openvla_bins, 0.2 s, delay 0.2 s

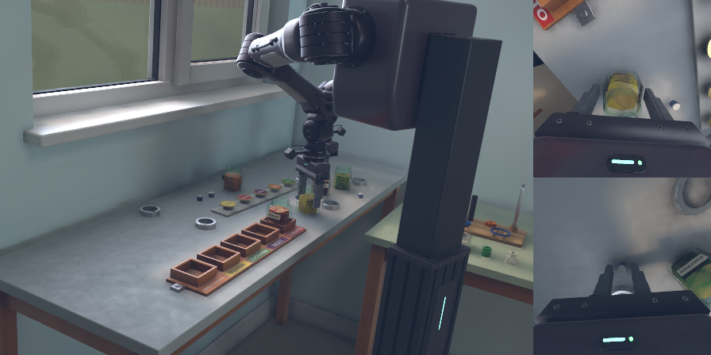R 182 -16 2082, -9 95 29, 69 27 -68, 29. L 124 62 1742, -9 95 30, -47 -30 83, 74. Base. Camera 1421, 9 -95 -29

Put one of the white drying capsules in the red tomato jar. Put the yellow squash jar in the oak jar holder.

128 128 128 128 128 129 29 128 128 128 128 128 128 104 128 128 128
